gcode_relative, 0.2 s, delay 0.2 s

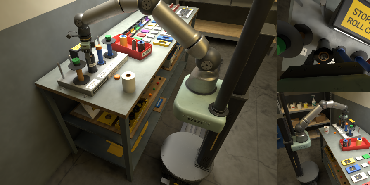R 686 100 991, 0 0 -100, 48 -88 0, 55. Base. Camera 24 815 1546, 32 -67 -67, -91 -42 -1

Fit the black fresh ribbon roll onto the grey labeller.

G91 G1 X-0.1 Y0.0 Z-0.5 A0.0 B0.0 C0.0 S73.1
